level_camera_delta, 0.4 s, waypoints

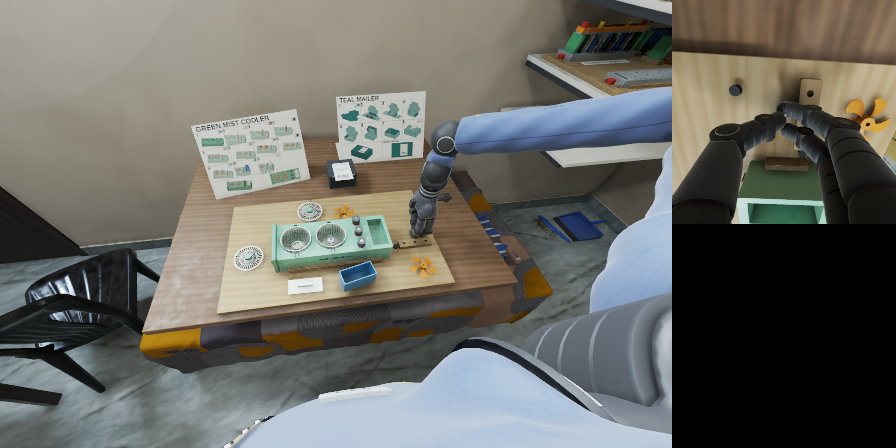R 284 725 584, 0 100 0, 13 0 -99, 0, tips 0 -8 176, 15 11 178, -15 6 177. Base. Head -18 50. Camera 1589, 0 77 64, 100 0 0

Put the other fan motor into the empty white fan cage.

R485451498500500500500t500511495i500489495m500493497 B500500500 E499500
